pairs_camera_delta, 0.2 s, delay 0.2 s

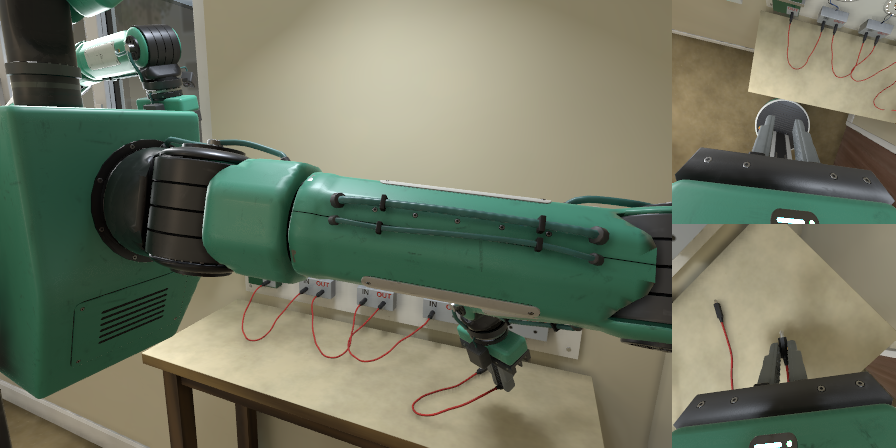R 303 283 764, 37 84 41, 50 19 -84, 11. L -310 -128 840, 7 91 41, 92 10 -39, 26. Camera 532, 0 -97 -23

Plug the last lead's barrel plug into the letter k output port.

R: position x=-31 y=-30 z=+81 rotation rx=+0.3 ry=-16.9 rz=-3.9 grip=-11 | L: position x=+0 y=+0 z=+0
